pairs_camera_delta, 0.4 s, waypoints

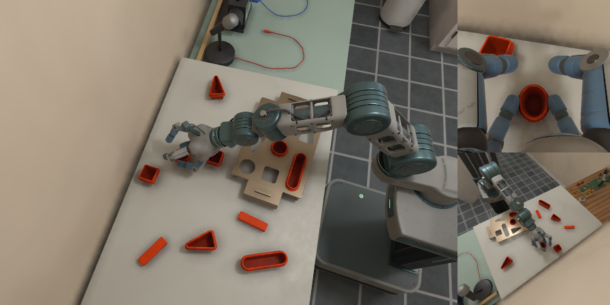R -162 -5 987, -79 21 57, 47 -38 80, 62, tips 0 -40 157, 38 0 156, 0 41 157, -42 0 157. Base. Camera 961, 1 -42 -91

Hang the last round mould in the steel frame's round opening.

position x=+7 y=-12 z=-29 rotation rx=+0.0 ry=+0.2 rz=+0.4 grip=-3 thumb thumb_x=+0 thumb_y=+0 thumb_z=-1 index index_x=-1 index_y=+0 index_z=+0 middle middle_x=+0 middle_y=-3 middle_z=-1 ring ring_x=+2 ring_y=+0 ring_z=-1
